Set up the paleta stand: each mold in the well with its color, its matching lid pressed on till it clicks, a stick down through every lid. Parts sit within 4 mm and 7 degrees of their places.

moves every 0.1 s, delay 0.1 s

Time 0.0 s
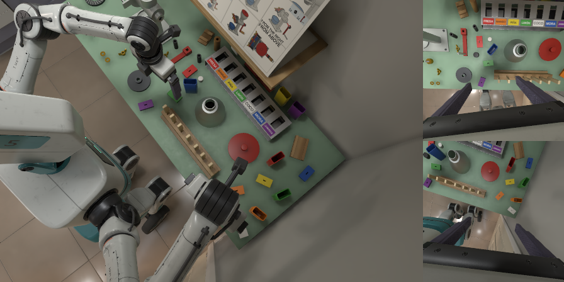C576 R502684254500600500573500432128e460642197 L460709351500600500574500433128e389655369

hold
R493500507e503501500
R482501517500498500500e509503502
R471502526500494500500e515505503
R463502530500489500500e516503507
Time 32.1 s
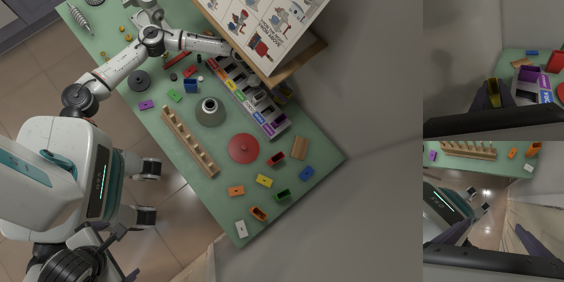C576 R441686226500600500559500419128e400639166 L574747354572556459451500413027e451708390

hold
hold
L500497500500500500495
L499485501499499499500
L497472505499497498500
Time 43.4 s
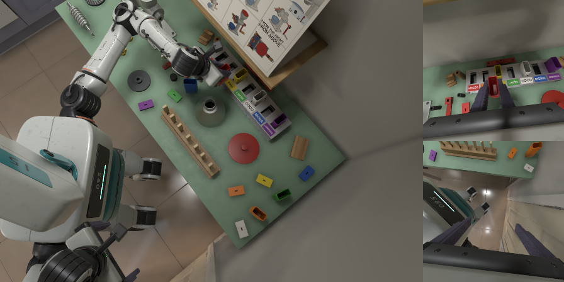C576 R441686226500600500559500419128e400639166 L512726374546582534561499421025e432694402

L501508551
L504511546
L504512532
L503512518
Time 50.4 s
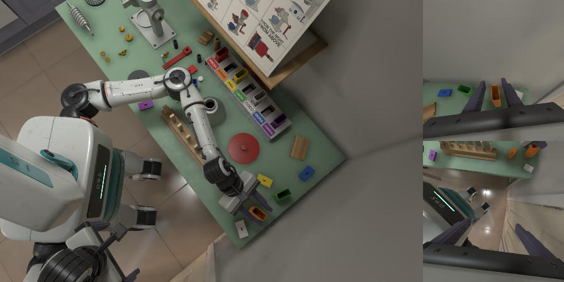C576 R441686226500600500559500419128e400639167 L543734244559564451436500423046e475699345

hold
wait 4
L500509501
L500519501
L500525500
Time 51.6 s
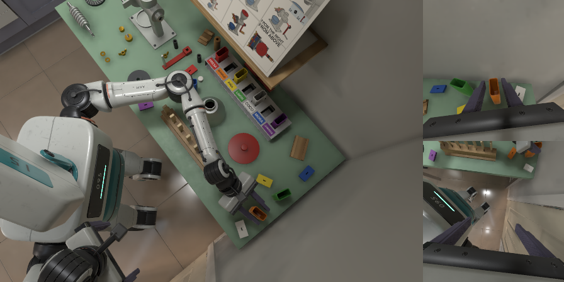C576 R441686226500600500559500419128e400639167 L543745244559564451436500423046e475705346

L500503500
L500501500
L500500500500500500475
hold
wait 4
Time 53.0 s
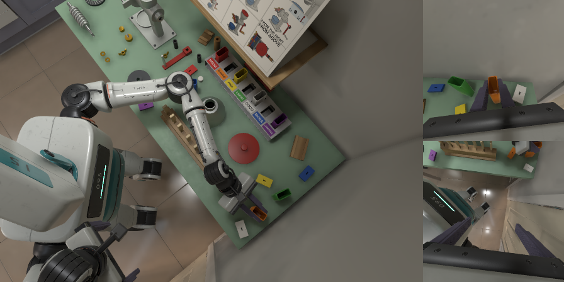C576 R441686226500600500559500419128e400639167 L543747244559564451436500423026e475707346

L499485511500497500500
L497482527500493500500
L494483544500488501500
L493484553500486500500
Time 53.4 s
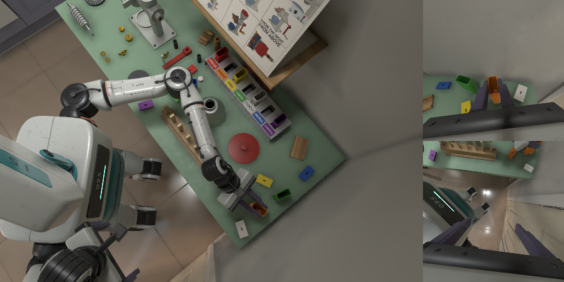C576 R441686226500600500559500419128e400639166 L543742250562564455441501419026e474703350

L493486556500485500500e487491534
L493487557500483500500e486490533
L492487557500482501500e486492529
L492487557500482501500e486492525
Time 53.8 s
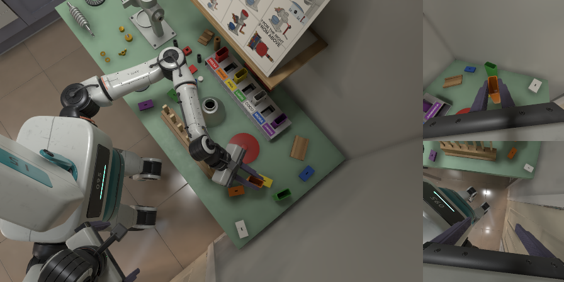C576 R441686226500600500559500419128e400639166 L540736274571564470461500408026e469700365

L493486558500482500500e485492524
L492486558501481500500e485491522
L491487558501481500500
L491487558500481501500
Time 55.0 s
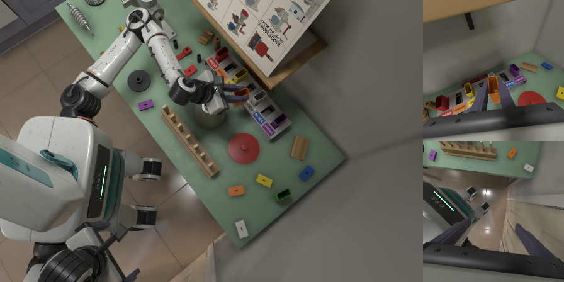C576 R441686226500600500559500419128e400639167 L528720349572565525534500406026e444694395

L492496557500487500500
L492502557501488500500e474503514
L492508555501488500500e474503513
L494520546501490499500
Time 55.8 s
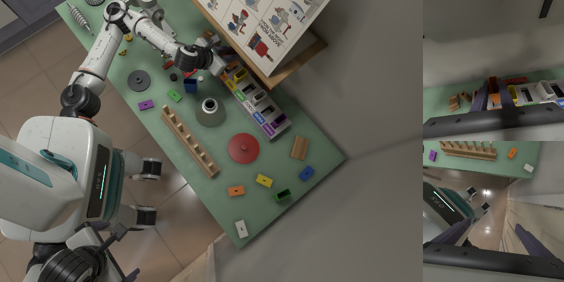C576 R441686226500600500559500419128e400639166 L523729390561564546560500420026e425699406

L500504500
hold
hold
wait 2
L500499499
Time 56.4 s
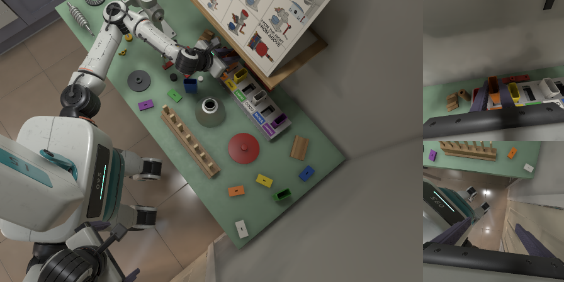C576 R441686226500600500559500419128e400639167 L523732390561564546560500420026e424699406

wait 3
L500503499
L499505498501499500500
L499507499
L500507500
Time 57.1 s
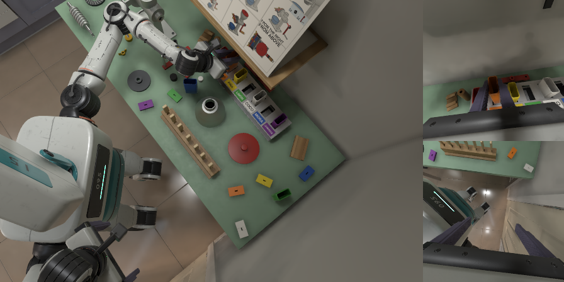C576 R441686226500600500559500419128e400639167 L523734389561564547561501421026e425700405

L500504500
hold
hold
L500500500
L500496500500500500500
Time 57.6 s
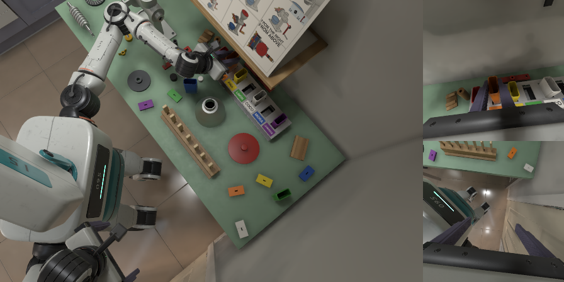C576 R441686226500600500559500419128e400639167 L523734390561564547561500421026e425700406

L500494500
L500494499
hold
hold
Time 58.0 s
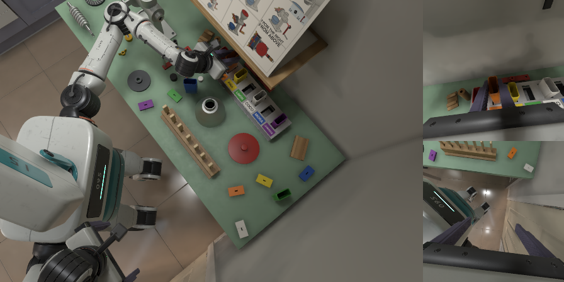C576 R441686226500600500559500419128e400639167 L523732389561564547561500421026e425700405

hold
L501499502
L502499503
L502499502
hold
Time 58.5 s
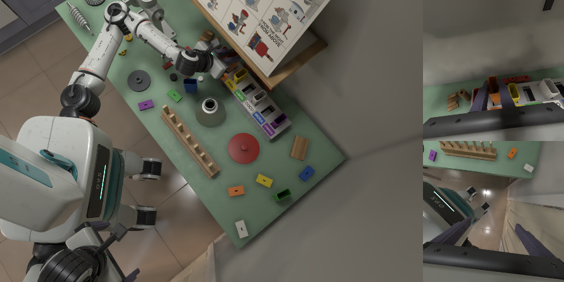C576 R441686226500600500559500419128e400639167 L523732390561564547561500421026e425700405

hold
hold
L498503499
L496506497
L496508498
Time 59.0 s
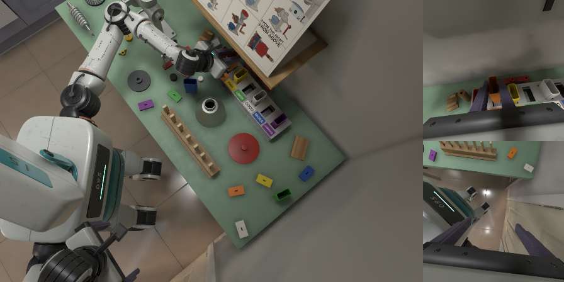C576 R441686226500600500559500419128e400639167 L523732390561564547561500421026e425700405

L499507499500500501500
L500504500
hold
hold
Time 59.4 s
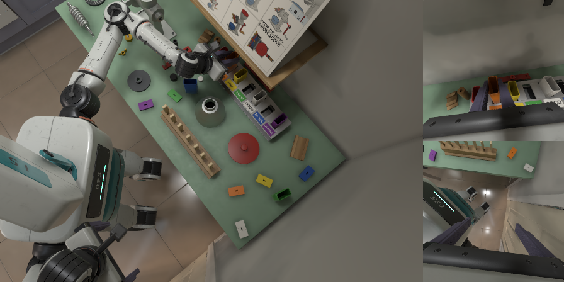C576 R441686226500600500559500419128e400639167 L522734389561564548561501421026e425700405

L500500500
L500496500500500500500
L500494500
L500494500
hold
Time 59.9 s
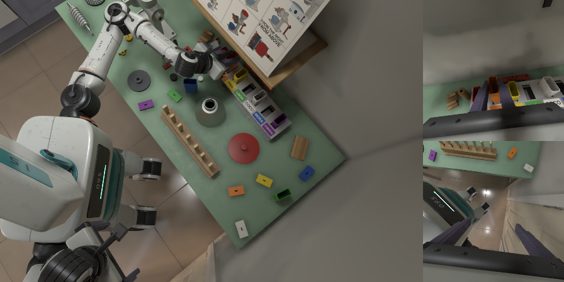C576 R441686226500600500559500419128e400639167 L522733389561564547561501421026e425700405

hold
hold
L502501502
L503504503
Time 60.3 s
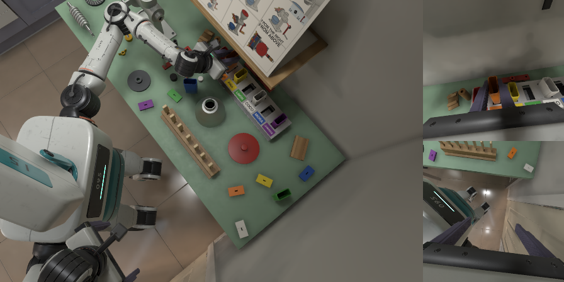C576 R441686226500600500559500419128e400639167 L523732390561564548561501421026e425700405

L502507502
L501507501
hold
hold
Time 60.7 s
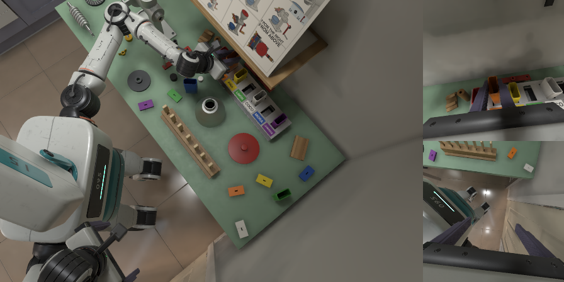C576 R441686226500600500559500419128e400639167 L523734390561563548561501421026e425700405

L500503500499500501500
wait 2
L500499500
L500496500500500500500
L500493500
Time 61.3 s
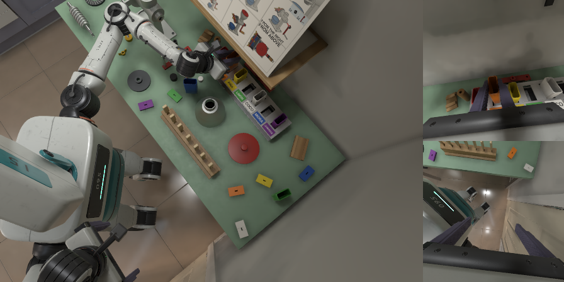C576 R441686226500600500559500419128e400639167 L523734390561564547561501421026e425700405

L500493500
hold
hold
hold
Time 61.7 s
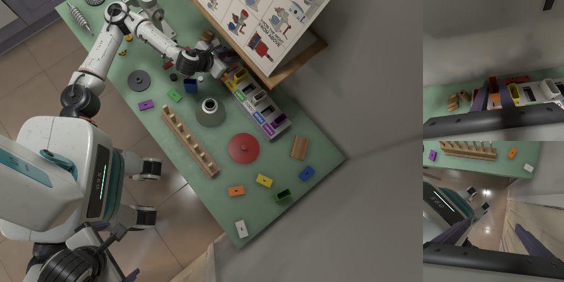C576 R441686226500600500559500419128e400639167 L523732390561563548561501421026e425700405

L499502499
L498505498
L498507499
L499507500
L500505500499500501500
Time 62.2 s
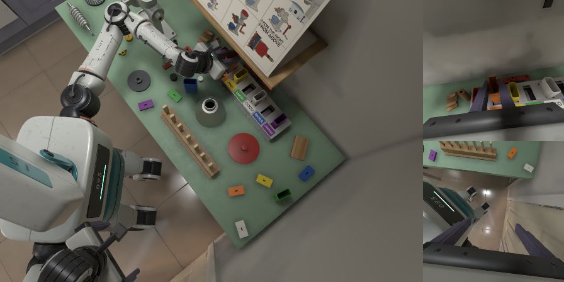C576 R441686226500600500559500419128e400639167 L523734390561563548561501421026e425700406

hold
hold
hold
L500505500
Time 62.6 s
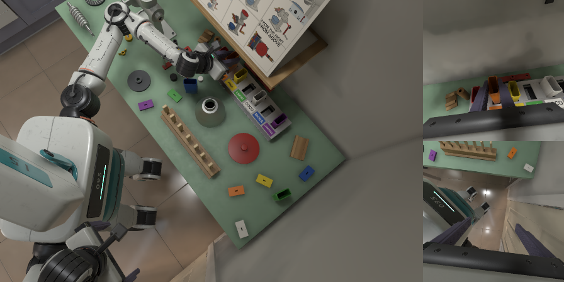C576 R441686226500600500559500419128e400639167 L523735390561564547561501421026e425700406

L500510500
L500514500
L500515500
L499515500
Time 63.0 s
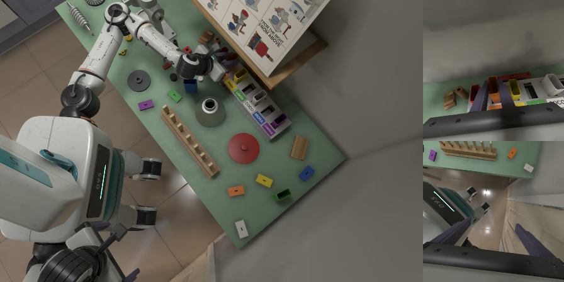C576 R441686226500600500559500419128e400639167 L523740390561564547561501421026e424701406

L499513500
L500510500
L500507500
L500506500
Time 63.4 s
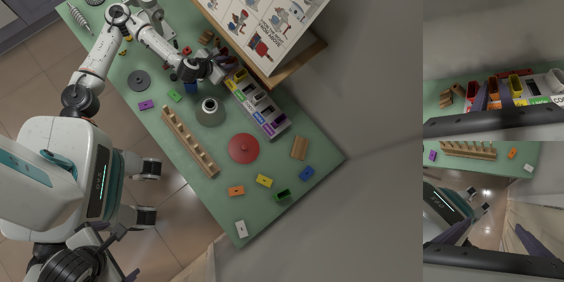C576 R441686226500600500559500419128e400639167 L523744390561564547561501421026e424702406

L500504500
hold
hold
L500501500500500500514
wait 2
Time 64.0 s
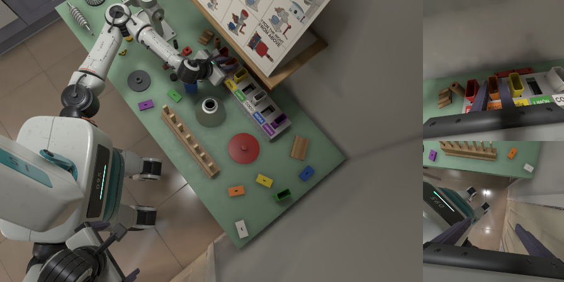C576 R441686226500600500559500419128e400639167 L523746390561564547561501421026e424702406

hold
hold
hold
L500492500
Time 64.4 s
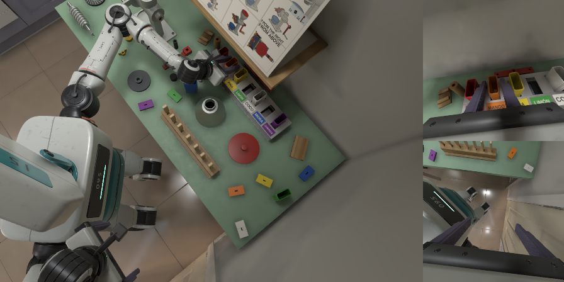C576 R441686226500600500559500419128e400639167 L523746390561564547561501421040e424703406

L500479500e501493501
L498472499500502500500
L494473496500506501500
L485480491499513501500
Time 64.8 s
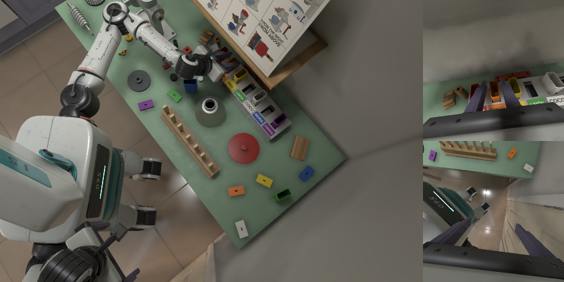C576 R441686226500600500559500419128e400638166 L522737389562564546559501419040e423700406

L473487484498523502500
L464494479499530503527
L460498477499532504500e433506504
L459499476499533505500e437510496
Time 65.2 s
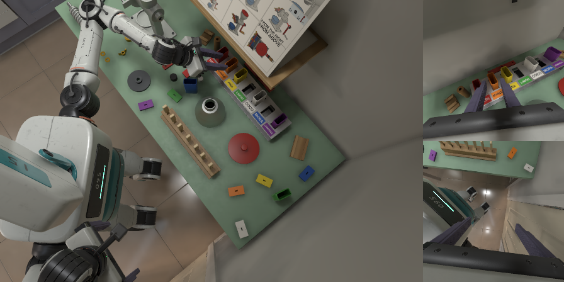C576 R441686226500600500559500419128e400638166 L509733382571567520527501404040e404699410

L459499476499533505500e443510494
L460499476499532504500e454508491
L461500477500531503500e464509490
L467502481500526503500e476509492
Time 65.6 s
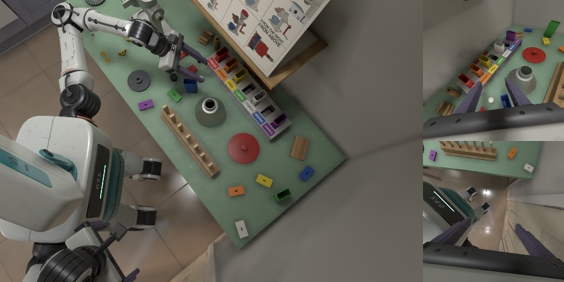C576 R441686226500600500559500419128e400639166 L492732372568572486479501402067e380703408

L476506487500519502500
L487506493500511502500
L495503497
hold
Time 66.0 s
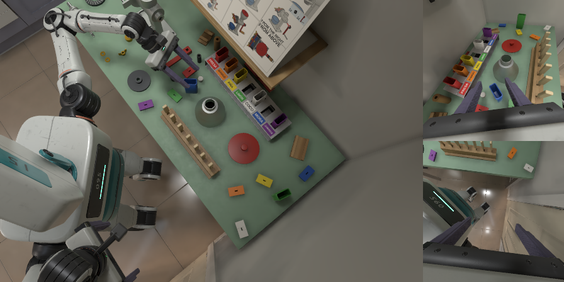C576 R441686226500600500559500419128e400639166 L483733367561573470456500410067e372706405

L500501500500500500500
hold
hold
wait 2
L499501501
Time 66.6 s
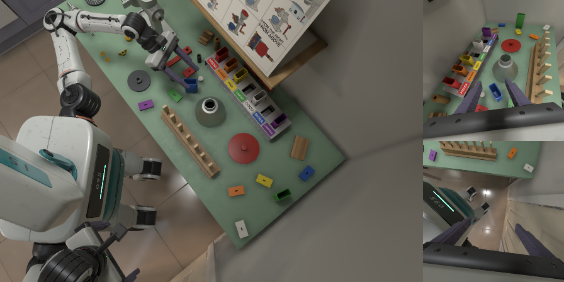C576 R441686226500600500559500419128e400639166 L483734367561573470456500410067e372706405

hold
hold
hold
L500509500
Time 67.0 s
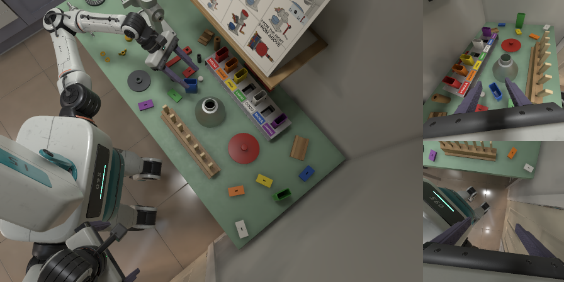C576 R441686226500600500559500419128e400639166 L482734368561573470456500410067e371706405

L500519500
L500524499
L500525499
L500521500
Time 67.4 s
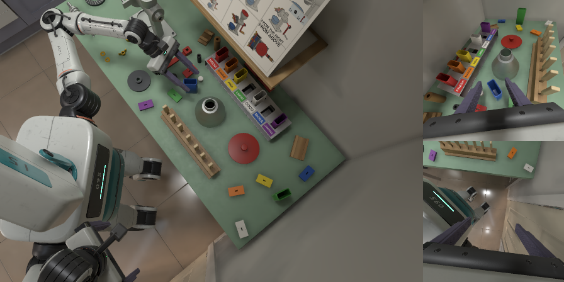C576 R441686226500600500559500419128e400639166 L483742367561573470456500410067e369706404

L500514500
L500508500
L500504500500500500460
L500501500500500500460
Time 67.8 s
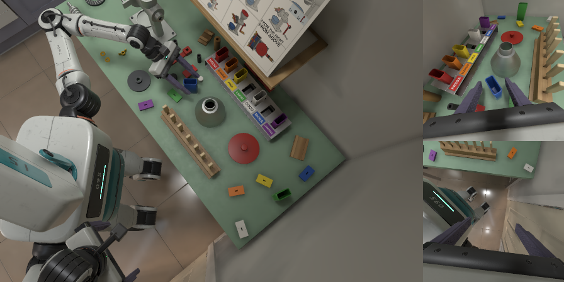C576 R441686226500600500559500419128e400639166 L483748367561573470456500410067e368705404

L500500500500500500460
hold
L500500500500500500473
hold
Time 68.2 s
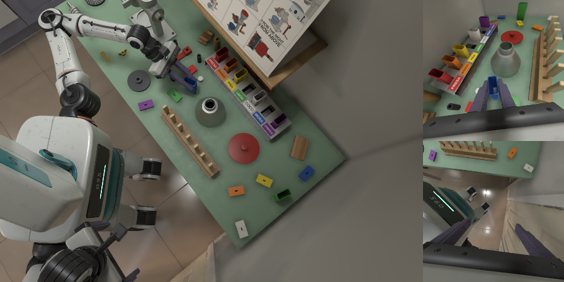C576 R441686226500600500559500419128e400639166 L483748367561573470456500410027e368705404

hold
hold
L500497500
L501485500500500500495e505503501
L504471499e511503504
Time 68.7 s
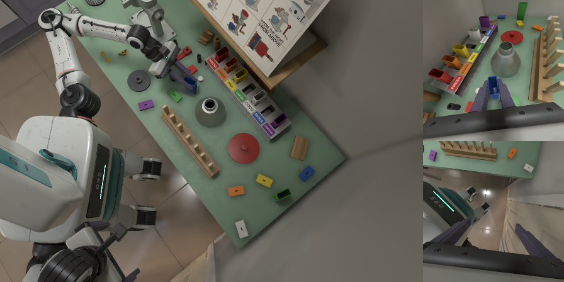C576 R441686226500600500559500419128e400639166 L483748367561573470456500410025e368705404

L513461497500499500500e524497509
L524458494499497499500e536494512
L534461491499495498500e544492513
L541469488499494498500
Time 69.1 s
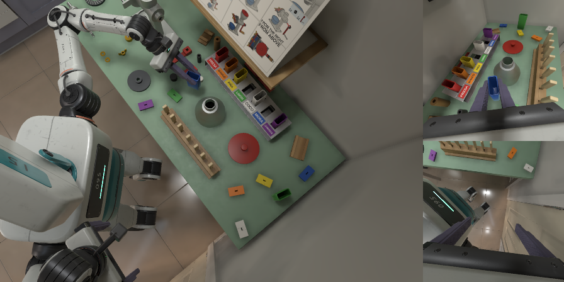C576 R441686226500600500559500419128e400638166 L488732366562573471458500409025e378705407

L546476486499493497500
L548480485499491497500
L548485483500487498500
L548489481500484498500
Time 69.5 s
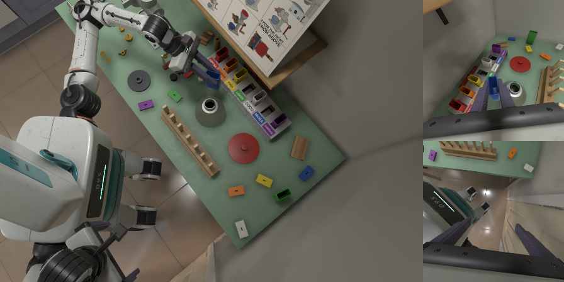C576 R441686226500600500559500419128e400639167 L510720359567571479470500405025e409699409

L548494480500481499500
L547498480500477500500e567487477
L547502482500474500500
L548504484501473500500
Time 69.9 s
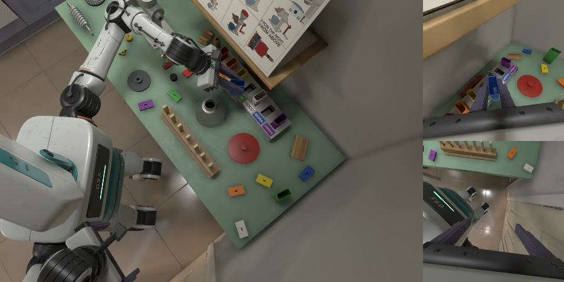C576 R441686226500600500559500419128e400639167 L528718351570571497496499400025e431695403

L548509486500471501500
L546513489500470501500
L539520494500471501500e545497446
L530527498500475501500e533500452
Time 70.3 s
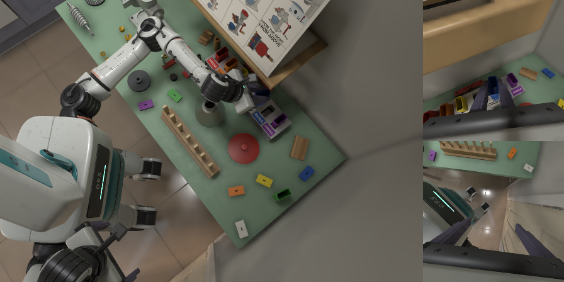C576 R441686226500600500559500419128e400639167 L549721344564572526538500408025e458691381

L518526501500484500500
L507521502500493500500
L501512503500498500500
hold
